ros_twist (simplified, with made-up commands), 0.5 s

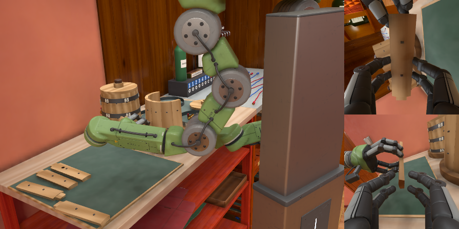R 332 159 145, 82 55 -15, 47 -80 -37, 27, tips 18 -21 147, 18 22 146, -18 20 147, -18 -21 147. L 422 210 167, 47 -80 -37, 12 47 -87, 39, tips 18 28 146, 18 -27 146, -18 -27 146, -18 29 146. Base. Camera -606 755 643, 78 -53 -34, -57 -82 -5

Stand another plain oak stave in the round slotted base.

right_twist: {linear: {x: 0.032, y: 0.022, z: -0.007}, angular: {x: -0.02, y: 0.00, z: 0.00}}
right_gripper: {position: 0.010}
right_thumb: {thumb_x: 0.000, thumb_y: 0.015, thumb_z: 0.000}
right_index: {index_x: 0.000, index_y: -0.010, index_z: 0.000}
right_middle: {middle_x: 0.000, middle_y: -0.015, middle_z: 0.000}
right_ring: {ring_x: 0.000, ring_y: 0.015, ring_z: 0.000}
left_twist: {linear: {x: 0.000, y: 0.001, z: 0.000}, angular: {x: 0.00, y: 0.00, z: 0.00}}
left_gripper: {position: 0.025}
left_thumb: {thumb_x: 0.000, thumb_y: 0.000, thumb_z: 0.000}
left_index: {index_x: 0.000, index_y: 0.000, index_z: 0.000}
left_middle: {middle_x: 0.000, middle_y: 0.000, middle_z: 0.000}
left_ring: {ring_x: 0.000, ring_y: 0.000, ring_z: 0.000}
cmd_vel: {linear: {x: 0.000, y: 0.000}, angular: {z: 0.000}}
